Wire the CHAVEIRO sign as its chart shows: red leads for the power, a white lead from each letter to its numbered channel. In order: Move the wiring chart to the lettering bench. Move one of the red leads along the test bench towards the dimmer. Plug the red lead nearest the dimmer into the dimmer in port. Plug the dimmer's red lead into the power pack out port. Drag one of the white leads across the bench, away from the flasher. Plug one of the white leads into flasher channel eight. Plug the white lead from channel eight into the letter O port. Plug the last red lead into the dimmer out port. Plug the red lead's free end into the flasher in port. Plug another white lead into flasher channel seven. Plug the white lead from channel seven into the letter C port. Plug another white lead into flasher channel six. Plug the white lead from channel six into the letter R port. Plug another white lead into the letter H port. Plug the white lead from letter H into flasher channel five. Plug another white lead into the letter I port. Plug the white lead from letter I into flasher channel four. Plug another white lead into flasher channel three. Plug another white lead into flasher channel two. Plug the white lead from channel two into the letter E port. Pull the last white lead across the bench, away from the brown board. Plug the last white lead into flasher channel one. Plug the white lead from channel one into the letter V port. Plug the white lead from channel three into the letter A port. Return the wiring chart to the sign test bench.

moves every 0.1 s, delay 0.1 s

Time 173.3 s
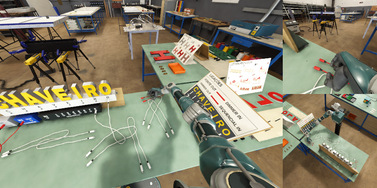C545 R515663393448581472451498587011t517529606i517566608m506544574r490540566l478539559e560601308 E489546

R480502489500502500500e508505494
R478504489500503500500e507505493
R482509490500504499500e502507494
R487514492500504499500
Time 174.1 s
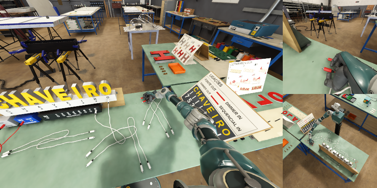C545 R504671388447581475456499590011t517529606i517565608m506544574r490540566l478539559e562606304 E489546

hold
R499501498l501501501
R499503498t501500500r501500500
hold
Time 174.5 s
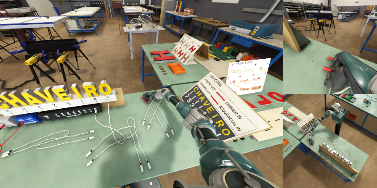C545 R504671389447581476456498590011t517529606i517565608m506544574r490540566l479539559e561607304 E489546

hold
hold
Rt500502500i501497499l499500501
R500502498499500501500t500505500i501494500
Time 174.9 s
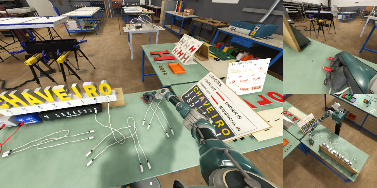C545 R503671389447582477456498590011t518529606i517565608m506544574r491540566l480539559e561607304 E489546

Rr499500500
Ri500495500
Ri500494500
Rt499501500
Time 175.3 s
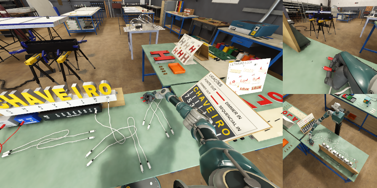C545 R503671389447582477457498590004t518533606i518560608m506544574r490540566l479539559e561607304 E489546

Ri500497500
Rt500502499i501496498l500500499
Rt500505497i501493496m500500497r500501498l500500498
Rt501508496i502491495r500500497l501500497
